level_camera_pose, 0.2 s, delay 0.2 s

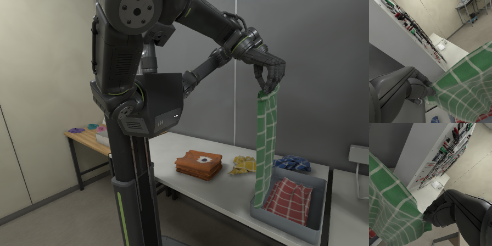R 229 49 502, 10 99 0, 87 -9 -49, 0, tips 15 34 105, 19 43 106, 5 41 105, -10 38 102, -23 40 92. L 345 40 690, 7 100 -4, -85 8 52, 0, tips 13 -42 104, 18 -48 107, 3 -37 105, -11 -38 102, -23 -40 91. Base. Camera 547, -2 25 97, 100 6 0
R557512375510599500587491451000t500500500i500500500m500500500r500500500l500500500 L586510422507600496415508552000t500500500i500500500m500500500r500500500l500500500 B500500500

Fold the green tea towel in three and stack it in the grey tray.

R557512376510599500587491451000t502531483i496480490m499491495 L586510423507600496415509552000t504472484i499521491m502508495r500499500l500499501 B504498487
